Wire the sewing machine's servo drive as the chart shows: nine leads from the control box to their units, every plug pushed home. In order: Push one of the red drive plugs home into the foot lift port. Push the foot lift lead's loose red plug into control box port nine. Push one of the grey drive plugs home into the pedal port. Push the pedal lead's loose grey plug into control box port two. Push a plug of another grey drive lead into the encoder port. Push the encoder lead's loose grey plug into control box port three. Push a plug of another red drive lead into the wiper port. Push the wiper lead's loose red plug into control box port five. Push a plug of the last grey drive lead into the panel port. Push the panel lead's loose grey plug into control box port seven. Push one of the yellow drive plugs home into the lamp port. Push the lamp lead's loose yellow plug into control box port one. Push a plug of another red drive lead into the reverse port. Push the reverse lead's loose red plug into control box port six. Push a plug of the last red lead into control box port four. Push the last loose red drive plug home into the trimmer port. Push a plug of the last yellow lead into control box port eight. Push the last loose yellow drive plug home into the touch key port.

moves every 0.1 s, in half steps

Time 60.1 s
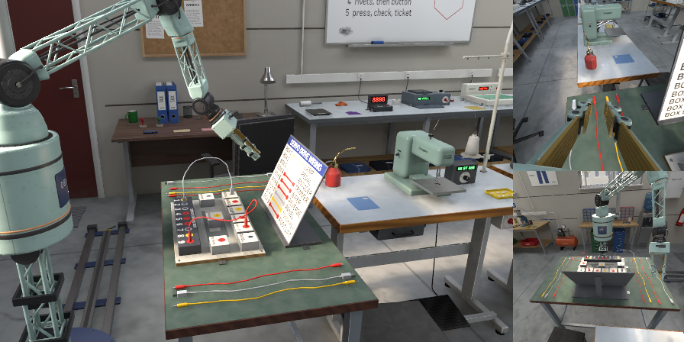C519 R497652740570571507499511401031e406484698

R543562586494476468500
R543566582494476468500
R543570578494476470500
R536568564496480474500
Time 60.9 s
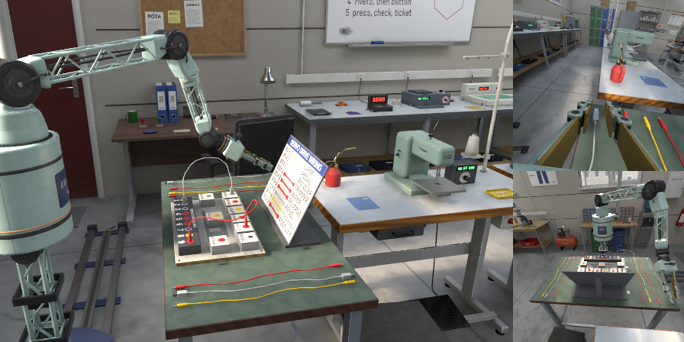C519 R511675764584550519522500402031e408525710

hold
hold
hold
R498510502500498500493
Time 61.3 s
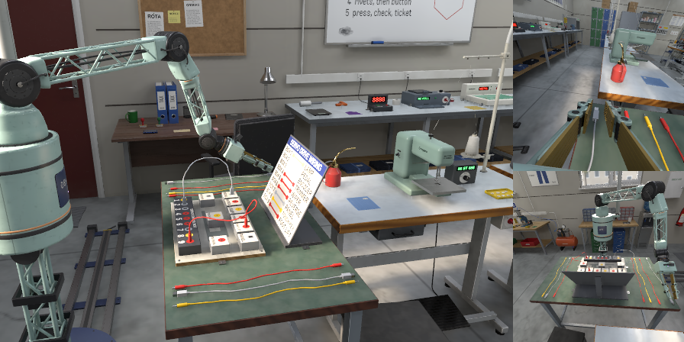C519 R511676764584550520523500403031e409526709

R496520504
R496530502
R498532500
R498522500
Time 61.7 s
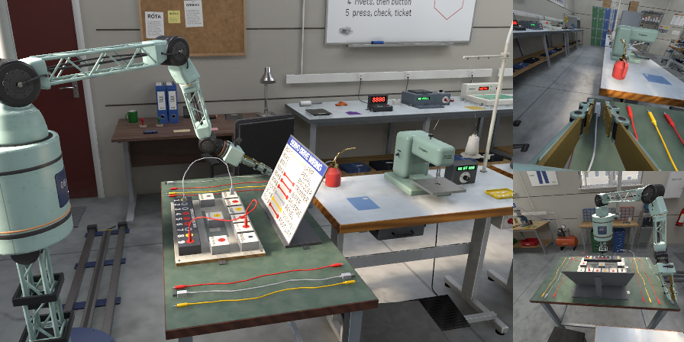C519 R510681764584550520523500403024e409531710

R500508502
R500504500500498500490
R500504500500500500476
R500502500500500502500
